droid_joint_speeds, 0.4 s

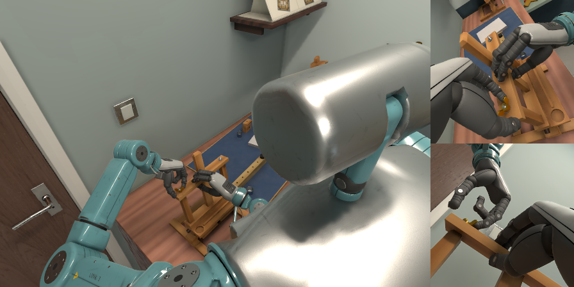R joints 10 12 -49 97 67 23 -53, 463 48 1053, 79 49 -36, 33 15 93, 8, tips 13 36 124, 20 58 125, 7 59 125. L joints 58 36 -52 98 79 -80 -7, 449 119 1078, -22 2 -98, -48 87 12, 18, tips 15 -24 125, 15 -71 125, 6 -43 74. Torso joints 436. Base. Camera -80 253 1696, 68 -36 -64, -50 -86 -6

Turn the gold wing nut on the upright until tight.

[0.00, 0.00, 0.00, 0.00, 0.00, 0.00, 0.00, 1.00, 0.000, 0.000, 0.000, 0.000, 0.000, 0.000, 0.000, 0.000, 0.000, 0.03, -0.07, 0.02, -0.21, 0.24, -0.08, -0.59, 0.82, 0.000, 0.000, 0.000, 0.000, 0.000, 0.000, 0.000, 0.000, 0.000, 0.000, 0.000, 0.000, 0.000]
